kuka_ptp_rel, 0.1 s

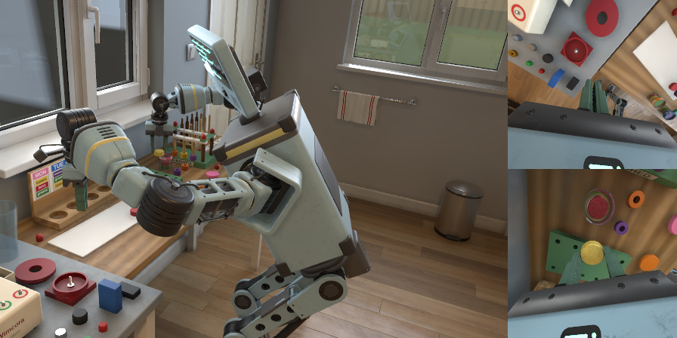R joints 141 59 -115 87 -80 82 -80, 553 -417 116, 1 0 -100, -96 -28 -1, 41. L joints 145 63 -91 96 -77 108 -135, 494 389 273, 0 1 -100, 17 -99 -1, 3. Torso joints 339. Base. Camera 0 1343 832, 8 -92 -39, -99 -12 9

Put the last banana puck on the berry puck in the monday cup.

R: PTP_REL {A1 0.44, A2 1.00, A3 -0.66, A4 -1.48, A5 0.10, A6 0.11, A7 -2.51}
R: GRIP(36.8)
L: GRIP(6.4)
